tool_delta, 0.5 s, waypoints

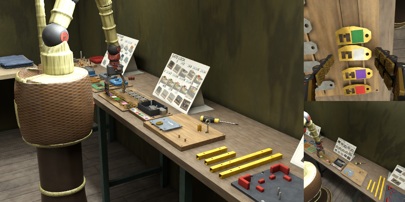R -236 760 2357, 0 100 0, -89 0 -45, 93. Base. Camera 801, 0 33 94, 100 1 0

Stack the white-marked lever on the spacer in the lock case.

R500501520500500500500 B500500500
